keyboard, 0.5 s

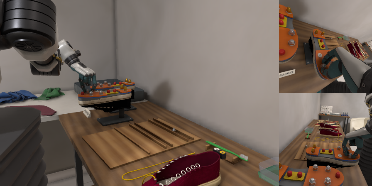R -250 248 1092, 0 100 0, 97 0 -23, 18, tips 13 29 124, 24 61 125, 6 63 125, -10 42 56, -22 42 51. Base. Camera 418, 0 24 97, 100 1 0

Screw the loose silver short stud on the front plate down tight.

> q22 z2 thumb 2 0 0 index 0 2 0 middle 0 1 0 ring 0 0 4 little 0 -2 4
